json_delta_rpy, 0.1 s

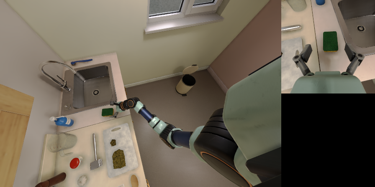R 357 -327 1002, 81 -14 -57, -18 -98 0, 96. Base. Camera 183 -60 1744, -12 -42 -90, -96 27 0

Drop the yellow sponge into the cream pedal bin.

{"arm": {"position": {"x": 6.0, "y": -2.5, "z": -11.9}}}
